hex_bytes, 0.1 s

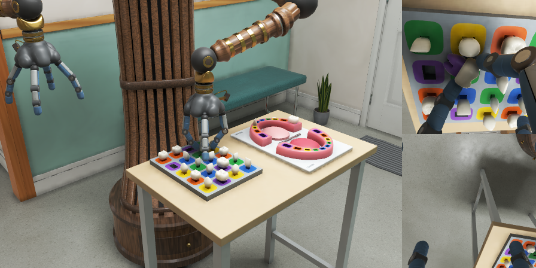R -504 458 1247, 0 100 0, 99 0 13, 195, tips 0 -110 179, 109 0 179, 0 109 179, -109 0 179. L 2 637 1248, 0 99 -12, 100 0 0, 33, tips 0 27 179, 127 0 172, 0 -27 179, -128 0 171. Base. Camera 689, -1 43 90, 100 2 0

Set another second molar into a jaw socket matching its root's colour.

8008008008008008000008008008008008008008008008008008008007FA8017AB800800800E7D800800800800800800800800800800800800800800800
